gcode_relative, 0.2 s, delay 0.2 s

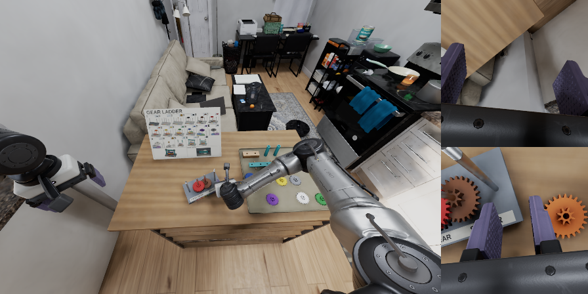R 469 -272 78, 64 -29 -71, -41 -91 0, 31. L 585 137 376, 0 0 -100, 0 100 0, 94. Base. Head -40 50. Camera 219 -50 751, 49 -41 -77, -64 -77 0

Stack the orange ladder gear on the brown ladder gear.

T1 G91 G1 X-6.6 Y-13.5 Z-4.8 A0.1 B0.0 C-0.6 S50.5
